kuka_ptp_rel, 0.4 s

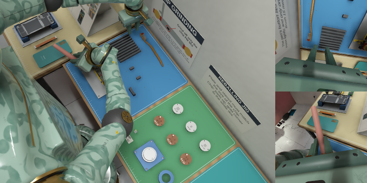R joints 50 -18 -85 50 -103 64 88, 272 272 72, -44 63 -65, 82 57 0, 19. L joints 58 29 -57 68 92 -110 -28, 547 250 102, -1 0 -100, -100 5 1, 27. Torso joints 405. Base. Camera 189 -283 990, 23 29 -93, 84 -55 3

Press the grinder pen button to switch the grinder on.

R: GRIP(0.2)
